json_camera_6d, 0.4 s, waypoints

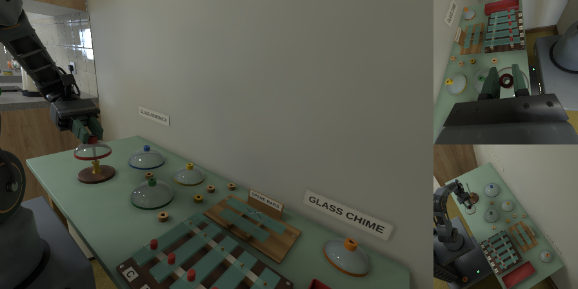R -320 -27 553, 67 70 -25, -56 27 -78, 25. Camera 439, 8 -93 -36
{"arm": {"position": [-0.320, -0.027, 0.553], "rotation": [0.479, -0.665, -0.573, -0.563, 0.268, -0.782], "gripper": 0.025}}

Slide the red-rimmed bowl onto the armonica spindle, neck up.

{"arm": {"position": [-0.377, -0.101, 0.580], "rotation": [0.565, -0.734, -0.376, -0.146, 0.360, -0.922], "gripper": 0.000}}
